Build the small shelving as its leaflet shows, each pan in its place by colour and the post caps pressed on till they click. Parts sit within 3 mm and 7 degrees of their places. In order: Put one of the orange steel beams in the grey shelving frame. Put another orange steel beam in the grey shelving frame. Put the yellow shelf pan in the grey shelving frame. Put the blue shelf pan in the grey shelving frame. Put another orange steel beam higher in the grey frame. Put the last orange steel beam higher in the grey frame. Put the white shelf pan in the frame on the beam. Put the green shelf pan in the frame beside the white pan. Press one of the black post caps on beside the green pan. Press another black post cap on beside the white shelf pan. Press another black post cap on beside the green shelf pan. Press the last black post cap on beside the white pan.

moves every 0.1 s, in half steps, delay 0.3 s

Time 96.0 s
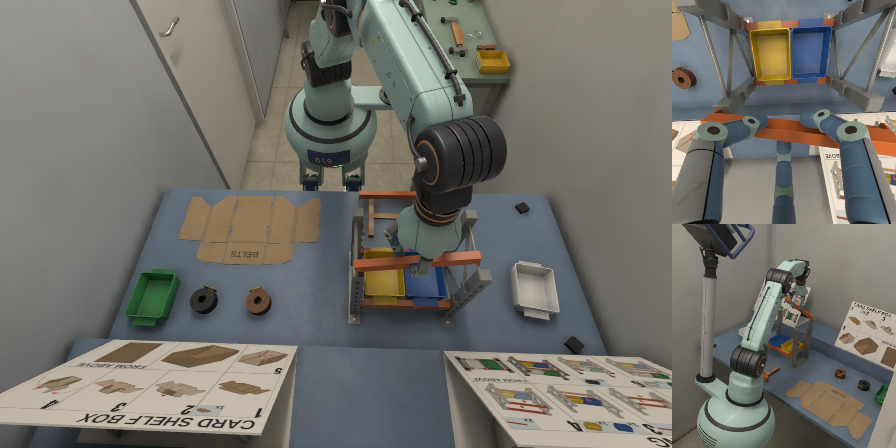C559 R533627308501600495582497443032t500471646i527513647m489506649e507560394

R507518499
R506518498
R504514499
R503508500
R500502500
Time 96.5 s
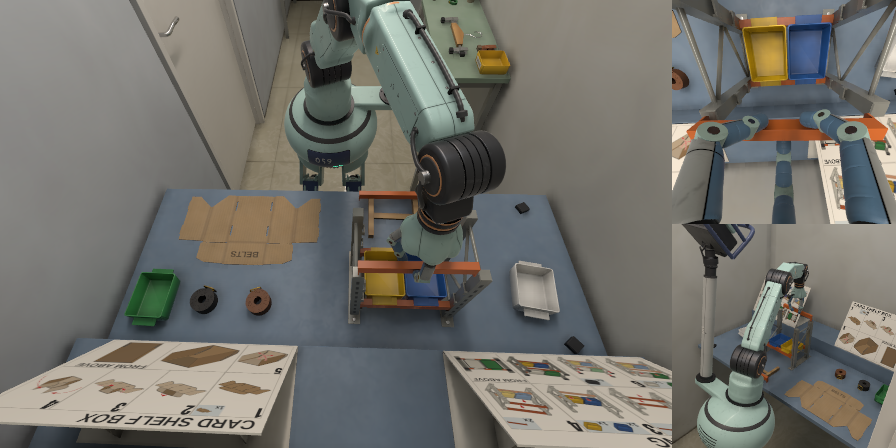C559 R535632308501600495582496443032t500471646i527513647m489506649e508561393

hold
hold
R500494500
R501488502
R506486513502496499500
R511490527503494497500
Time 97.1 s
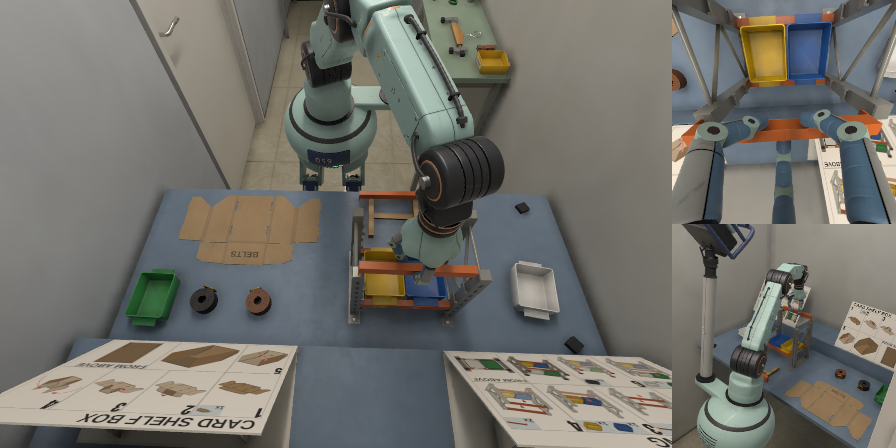C559 R535632308501600495582496443032t500471646i527513647m489506649e508561393

R516496539503494497500
R515504541502492499500
R512524531500494500500
R507544515500496500500
R501556504
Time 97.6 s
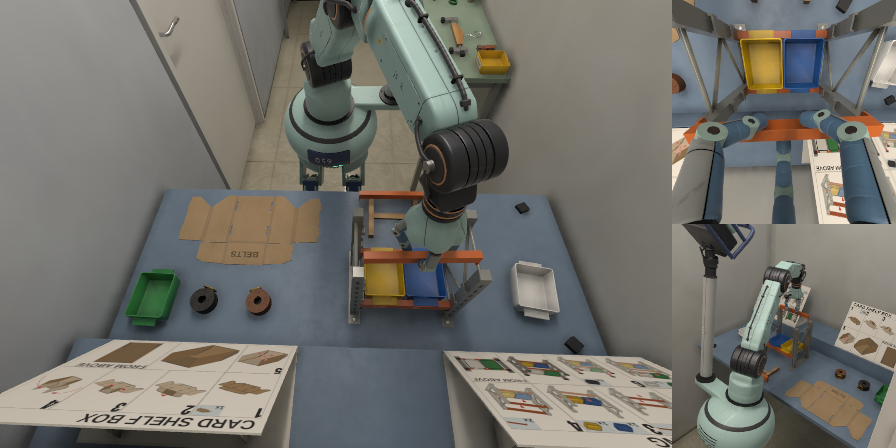C559 R538631316503600496585496447032t500471647i527513647m489506649e508556398

R498558501
R498552501
R500540500
R500522500
hold
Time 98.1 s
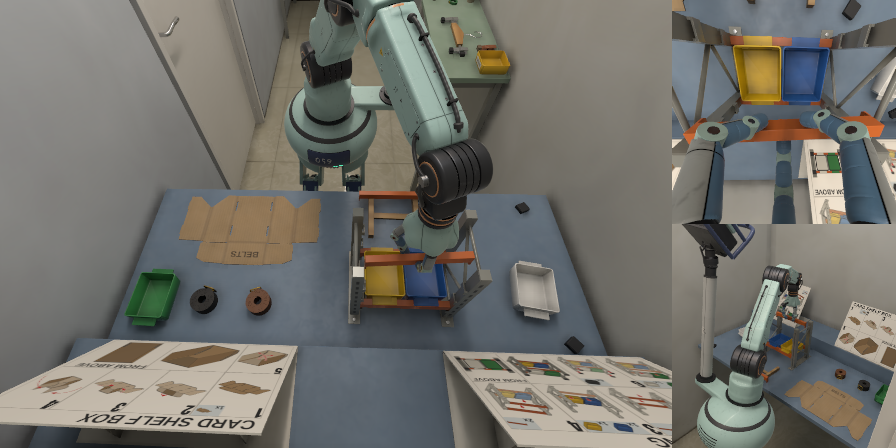C559 R539645318503600496586496449032t500471647i527513647m489506649e508557397

hold
hold
R500500500
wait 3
R501498492498502501500
R500496484
R501498482
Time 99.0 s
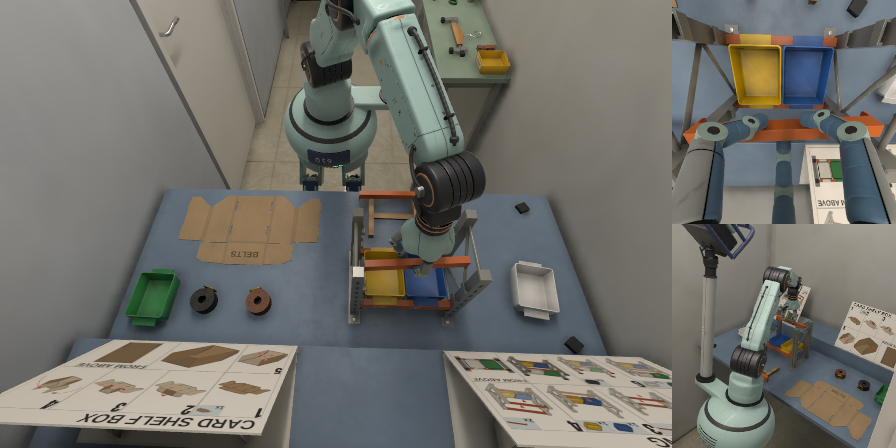C559 R539648318503600496586496449032t500471647i527513647m489506649e508558397

R501500482
R499498486
R497500493
R495500497
R495500497
